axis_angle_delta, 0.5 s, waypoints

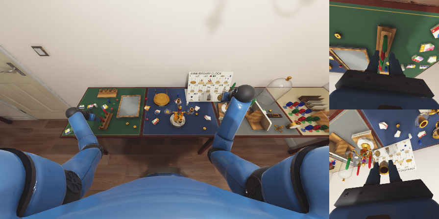R 543 -385 1160, 53 -20 -82, 26 96 -6, 26. L 558 545 912, 34 -4 -94, 11 99 0, 29. Base. Head -1 54. Camera 103 -1 1681, 58 -1 -81, -1 -100 0

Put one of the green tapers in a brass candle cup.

right position: 0.0 0.0 0.0; gripper: 2.2
left position: -0.1 0.0 -6.4
